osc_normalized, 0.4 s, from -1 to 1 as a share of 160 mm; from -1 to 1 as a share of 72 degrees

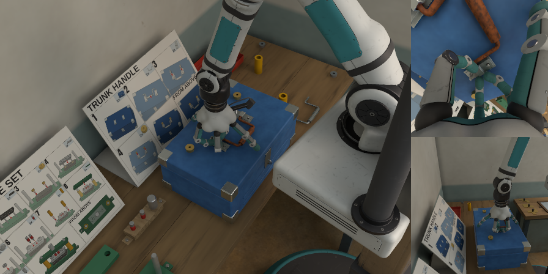R 433 101 161, -1 0 -100, -14 99 0, 17, tips 0 -17 132, 106 -35 134, 9 13 133, -9 13 132, -106 -34 135. Base. Camera -197 744 1213, 48 -45 -75, -73 -68 -5

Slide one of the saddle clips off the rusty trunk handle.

[-0.004, 0.005, 0.140, 0.000, 0.000, 0.000, 0.97, 0.000, 0.000, 0.000, 0.000, 0.000, 0.000, 0.000, 0.000, 0.000, 0.000, 0.000, 0.000, 0.000, 0.000, 0.000, 0.000, 0.000, 0.000]
